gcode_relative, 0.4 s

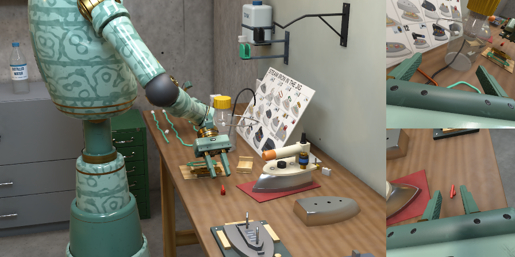R 346 -369 63, 7 -73 -68, -99 -10 0, 38. L 430 116 93, 53 -81 -26, -83 -55 1, 110. Base. Camera -76 -1739 691, 23 92 -32, 97 -24 -2

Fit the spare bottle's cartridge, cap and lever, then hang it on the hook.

T1 G91 G1 X2.0 Y-16.3 Z-24.8 A-0.2 B0.1 C0.4 S31.1
